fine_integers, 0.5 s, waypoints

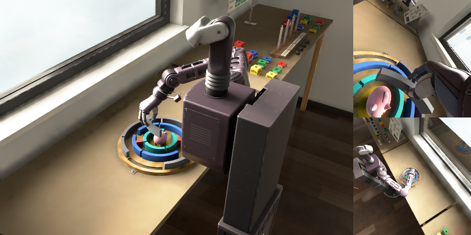R 415 -190 918, 2 1 -100, 53 85 2, 9, tips 12 28 104, 20 49 106, 5 50 106, -8 33 52, -16 31 48. Base. Camera -348 884 1847, 42 -71 -56, -85 -53 3
41486,-19034,91803,8622,30073,191,906,1234,2775,10444,2028,4920,10564,494,4962,10566,-826,3318,5207,-1637,3051,4793,0,0,0

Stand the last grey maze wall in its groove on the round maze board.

35919,-7402,89970,-603,31308,346,0,1376,4356,9872,1832,4163,10312,461,4243,10259,-847,3334,5148,-1578,3049,4820,-17,17,0
